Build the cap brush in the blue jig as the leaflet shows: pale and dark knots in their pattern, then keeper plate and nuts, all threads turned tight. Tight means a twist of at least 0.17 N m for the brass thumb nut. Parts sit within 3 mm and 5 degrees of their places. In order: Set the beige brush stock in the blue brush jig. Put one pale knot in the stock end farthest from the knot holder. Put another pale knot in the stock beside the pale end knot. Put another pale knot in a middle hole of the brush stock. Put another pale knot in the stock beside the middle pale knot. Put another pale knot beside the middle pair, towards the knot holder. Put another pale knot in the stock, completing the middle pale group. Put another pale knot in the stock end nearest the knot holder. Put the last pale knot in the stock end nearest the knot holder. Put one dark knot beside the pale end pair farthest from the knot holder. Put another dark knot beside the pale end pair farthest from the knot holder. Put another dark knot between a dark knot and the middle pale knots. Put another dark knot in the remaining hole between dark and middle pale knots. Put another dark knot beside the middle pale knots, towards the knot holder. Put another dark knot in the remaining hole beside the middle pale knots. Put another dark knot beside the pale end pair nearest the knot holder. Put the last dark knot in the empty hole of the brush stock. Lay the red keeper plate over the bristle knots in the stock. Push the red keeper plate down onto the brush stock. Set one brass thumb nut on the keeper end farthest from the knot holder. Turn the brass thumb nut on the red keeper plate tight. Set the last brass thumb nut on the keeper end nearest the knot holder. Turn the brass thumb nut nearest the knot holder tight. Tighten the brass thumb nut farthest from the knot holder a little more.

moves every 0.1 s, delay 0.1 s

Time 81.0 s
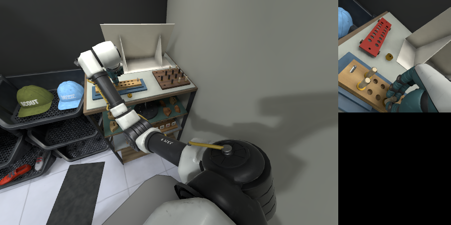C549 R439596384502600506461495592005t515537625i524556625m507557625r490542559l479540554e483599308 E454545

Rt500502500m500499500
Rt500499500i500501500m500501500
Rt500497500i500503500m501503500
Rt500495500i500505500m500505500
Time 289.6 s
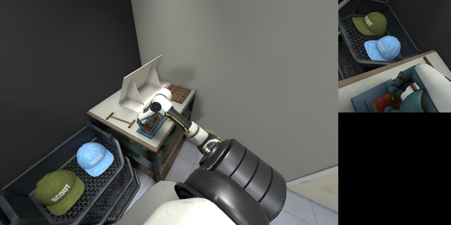C546 R471634357500600501402501479024t515528624i524567626m506566625r491540559l478540553e549616316 E454545

R499499498t500499500r500500502l500500502
Rr500501503l500500503
Rt500502500i500495499m500497500r500500506l501499505
Ri500493499m500495500
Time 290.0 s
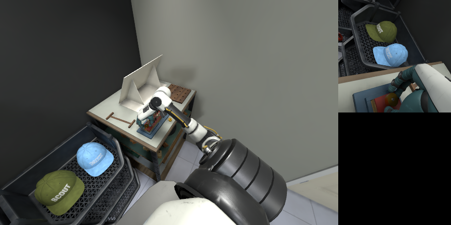C546 R471633357500600500403500476025t515528624i524568626m506567625r491540562l478540556e548616317 E454545

R500499499t500503501i500494500
R500499499501501500500t500503501i500501500m501500500l500500501
R501499499501503500500t500505499i499497499m500497499
R500500498500519500500t501513496i498492497m500493497r500500497l500501498
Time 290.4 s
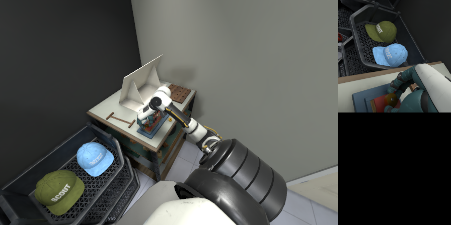C546 R471633357500600501403500477020t515530625i524565626m507564626r491540566l479539559e549615317 E454545

R500500498500540500500t502520492i498487496m499488495
R500500497500552500500l501500497
R499499497501553500500t502520493i498486496m499488496r500500497l501500498
R499499498501551500500l501500498
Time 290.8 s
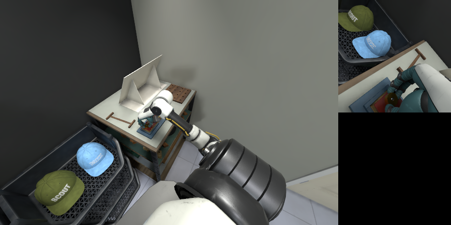C546 R471634357500600500404500528016t515533623i524563625m506562625r491540563l479539557e547624305 E454545

R499499498501550500500m500489496r499500497l500500498
R499499498500546500500t503520493r499500497l500500498
R499499498500531499500
R499499498500514499500i497488496r500501497l500501498
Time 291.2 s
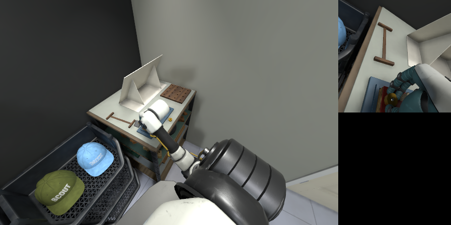C546 R471633357499600500441499581015t514532624i525562625m506561625r490540560l479539554e524633286 E454545

R500499498501503499500t503518493i497489496m500492496l500501498
Rt503514495i498491497m500494497l500501498
Ri498491497r500501499
Rt502516495i498489497m500493497l500501499
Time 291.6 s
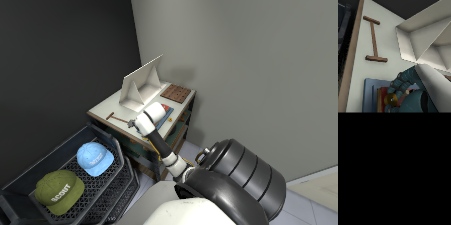C546 R471633357500600501446499584016t516532624i525563626m506561625r490541557l478541552e522633285 E454545

R499499498500498500500t501509497i498494498m500496498
R499499498500494500500t500501500i500499500m500499500l500500501
R499499498500485500500t500498500i500502500m500502500r500499500l500499501
R499499499500470499500t500496500i500504500m500504500
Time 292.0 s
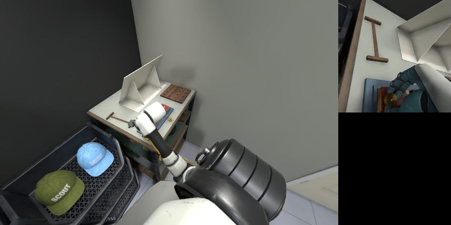C546 R471633357500600501442499581018t516530624i525564626m506562625r490541557l478541552e526633288 E454545

R499500499500458499500
R500500499500452500500
R500500498499450500500
R499500498499447500500m500502500r500500502l501500502
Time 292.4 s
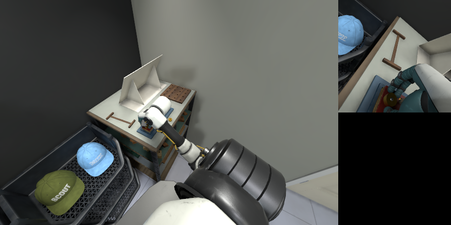C546 R471634358501600501407501538025t516527624i525567626m506565625r490540557l478540552e548623306 E454545

R498499498499446501500r500501505
R498499498499459501500
R499498498500479501500t499500500r500500504l500500502
Ri499500500r500499503
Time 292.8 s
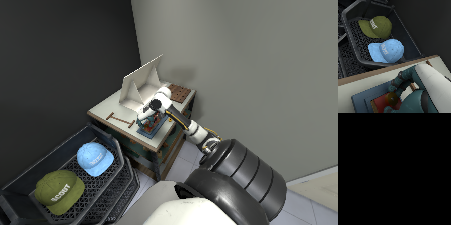C546 R471633357501600501402501480026t516527624i525568626m506567625r490541561l479540554e549616316 E454545

Rr500499503
Rt500500501l500500502
Rt500503501i500494500m500495500r500500502l501499504
R499501499
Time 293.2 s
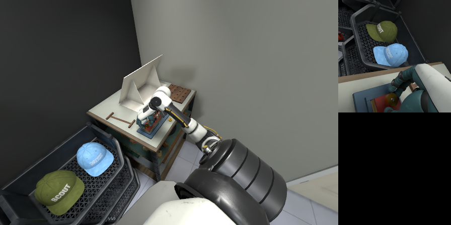C546 R471633357500600501403501475026t515527624i524567626m506567625r490540565l478540556e548616317 E454545

R499501499500501500500t500505500i500493500m500495500
Rt500506500i500499500m501500500
R500500499500508500500t500507498i499495498m500498499
R501501499500528500500t501515495i498491497m500494497r500500498l500500498
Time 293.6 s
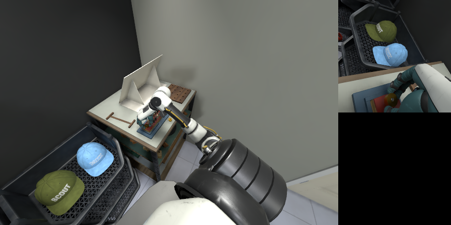C546 R471633358500600501403500476019t515530625i524564626m507564626r490540566l479539559e549616316 E454545

R500501498500547500500t502522491i498486495m499489495r500500497
R500500497501553501500t503522492m499489495l500500497
R499500497501552501500r500500497
R499499497501550500500t504520493r500500497l501501498
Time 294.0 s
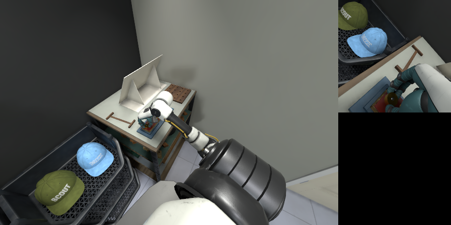C546 R471634358500600500406500535016t514532624i525563626m506563625r491540563l479539557e546625303 E454545

R498499498500549500500l501501498
R498499498500542499500r500500497l500501498
R499499497500525499500
Rr500500497l500500498
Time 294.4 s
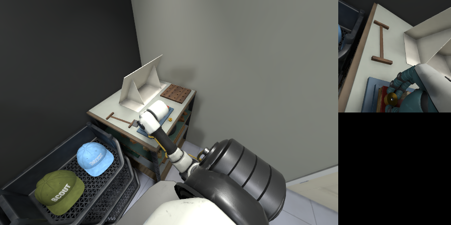C546 R471634357500600500444500583016t514532624i525563626m506562624r491540560l479540554e523633286 E454545

Rt504519493m500491497r499501498l500500498
Rt504514496i497490497m500494498
Rt503512496i498491497m500495498l500500499
R499499498501497500500t501506499i499496499m500498499r501500500
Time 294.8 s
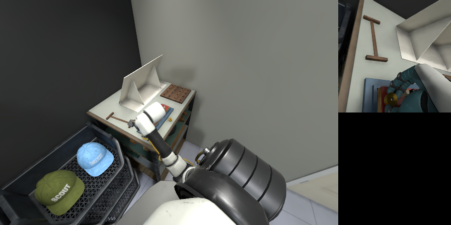C546 R471634357500600500446500584016t515531624i524563626m506562625r490540558l479541552e522633285 E454545

R499499498501492500500t499500500i501500500m500501500l500500501
R499499498500479500500t499498500i500503500m500503500
R499500499500464500500t499497500i500504500m500504500
R500500499500454500500
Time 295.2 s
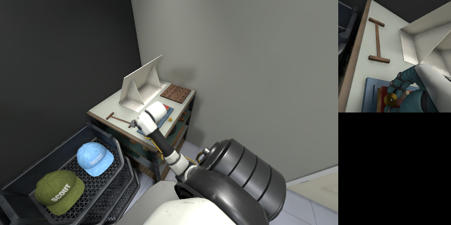C546 R471634358500600501431500573021t515529624i525565626m506564625r491540558l478541553e533631293 E454545

R500500498500451500500m500501500
R499500498499450500500r499499502l500500502
R498499498499447500500i499500500m500501500r499499506l500500503
R498499498499449500500l500500503
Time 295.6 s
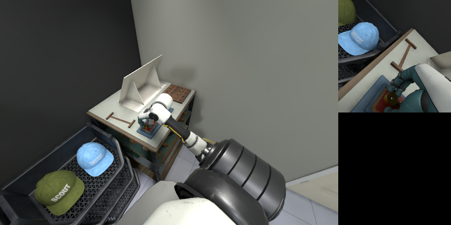C546 R471634357501600501401501515025t515527624i525567626m506566625r491540559l478540554e550619312 E454545

R499498498500466501500r500501503
Rr500501503l500500502
R500499498r500500502
Rr500500502
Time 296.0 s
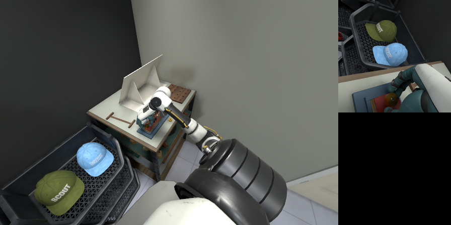C546 R471633357500600501403500475025t514527624i524567626m507567625r490540564l478540557e549615317 E454545

Rt501502500i500497500r500500501l501499502
Rt501506500i500493500m500496501
hold
Rt500505500i500498499m500495500
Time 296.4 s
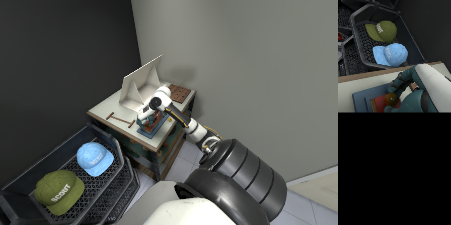C546 R471633357500600501403500476019t515530625i524564626m507565626r490540566l479539559e549616317 E454545

R500500498500501500500t500502499i499496499m500499499
R500501498500515500500t501511497i499492498m500495498r500500499l500500499
R500501498500537500500t502518494i498488497m499492497r500500497l500500497
R500500498500551500500t502517495
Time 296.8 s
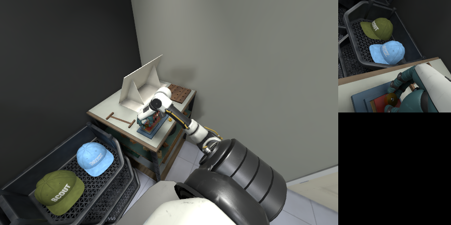C546 R471634357500600500400500497017t515532624i525563626m506563625r490540565l479540558e551617313 E454545

R500500498500554500500t502518494i497488496m499493497r500500497
R499500498501551500500t503520492i497486495m500492496r500500497l501501498
R499500498501550500500t503522492m500491496l501501498
R499499498501548500500r500500497l501501498
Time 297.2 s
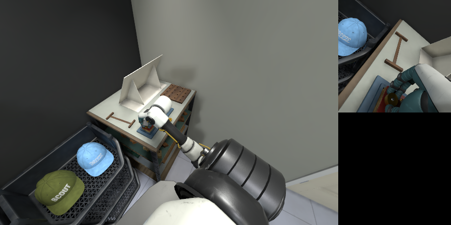C546 R471634357499600500422500563015t514532624i524562626m506562625r490540561l479540555e536630295 E454545

R499499498501535499500r500500497l500500498
R499499498501517499500l500500498
Rt505521493m500492497r500501498l500500498
Rt504515495i498490497m500495498l500501498
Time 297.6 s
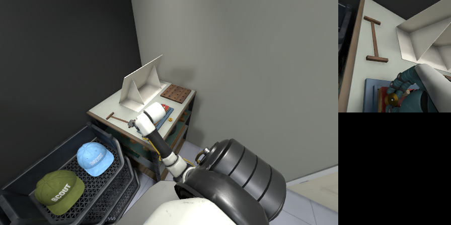C546 R471634357500600500446499584015t514532624i525562626m506562625r491540558l479541553e523633285 E454545

Rt504517494i498489496m500494497r499501499
R499499498500499499500t503516495i498490497m500494498
R499499498500496499500t501507498i499496499m500498499r500500499
R499499499500492500500t500499500i500501500m500501500r501500500l500499501
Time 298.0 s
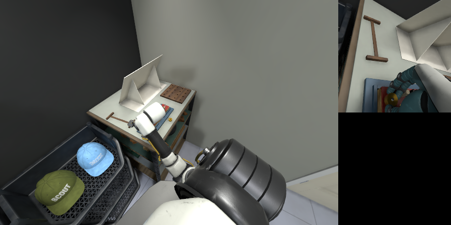C546 R471634357500600500444500583016t515532624i525563626m506562625r490541557l478541551e522633285 E454545

R500499499500479500500t500497500i500503500m500503500
R500500499500464500500t499496500i500504500m500505500r500500501
R500500499500454500500t499497500m500504500
R499500498500451500500m500501500
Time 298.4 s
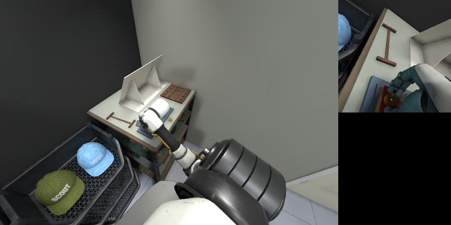C546 R471634358501600501416500554024t514527624i525567626m506567625r491541558l478540552e540628299 E454545

R499500497500449500500t500499500i499501500r500500502l500500502
R498499498499447500500m501500500r500500504
R499499498499449500500i499500499
R499498499499466501500m500501500r500500503l500500502
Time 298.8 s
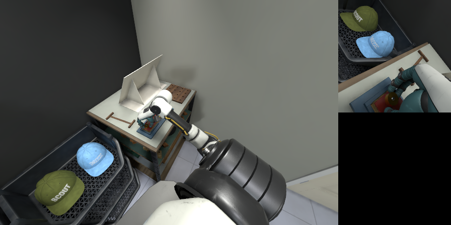C546 R471634358501600501401502488026t514527624i524567626m507567625r491541561l478540554e549617315 E454545

R499499498
R500499498500497501500r500500502
Rl500500502
R499500498500500500500r499500502
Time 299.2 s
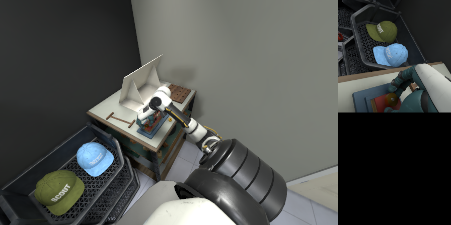C546 R471633357500600501403500475026t514527624i524567625m506567625r491540563l478540556e549615317 E454545

R499500498r499500502
Rt501501500r500500502l501499503
Rt501505500i500496500m500496500
R499500498
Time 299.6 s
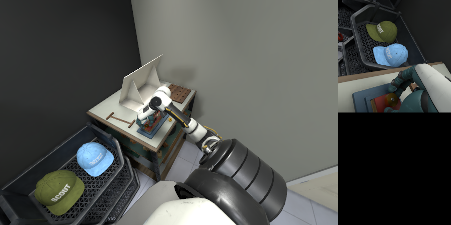C546 R471633357500600501403500475024t515528624i524567625m506567625r490540566l479539559e548615317 E454545

R499500498500501500500t500504500i500496500m500496500
Rt500499500m500496500
R499500498500510500500i500501500m500495500
R500500498500524500500t500506498i499498499m500498499
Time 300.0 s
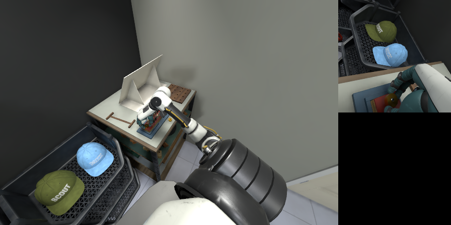C546 R470633357500600500402500480020t515528625i524564625m506563626r490540566l479539560e549616316 E454545

R500500498500535500500t501516495i499494498m500496497r500500498l500500498
R500500498501539500500t503524492i498490497m500492495r500500497
R499500498501530500500i499489497m500489495l501500497
R499499498501515500500r500500497
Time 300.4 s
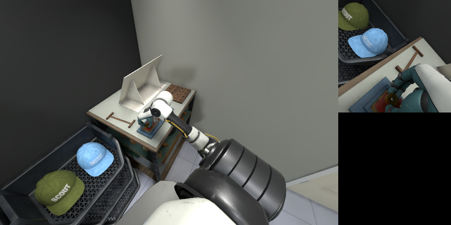C546 R471634357500600500403500522017t514532624i524563625m506563625r490540564l479539558e550620310 E454545

R499499498500504500500m499489496r500500497l501501497
Ri498490497
Rt503515496i498493498m499493497r500500497l500500498
Rl500500498
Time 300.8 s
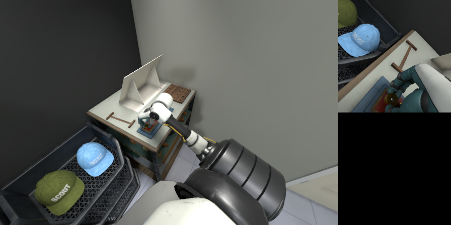C546 R471634357500600500405500530017t514531624i524563625m506563625r491540560l479540555e549622306 E454545

Rr499500497l500500498
Rl500501498
R498499497
Rr500501499l500501498
hold
